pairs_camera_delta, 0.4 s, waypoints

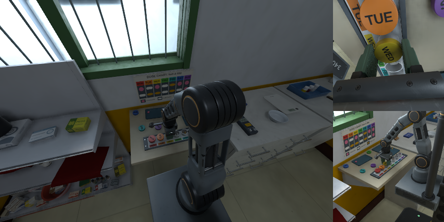R 14 143 700, 0 69 72, -22 -70 68, 45. Base. Camera 649, 0 -69 -72

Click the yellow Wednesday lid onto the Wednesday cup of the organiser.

position x=+0 y=+1 z=+1 rotation rx=-0.1 ry=+0.0 rz=+0.2 grip=-10 | base forward=+1 left=+0 turn_left=+0.1
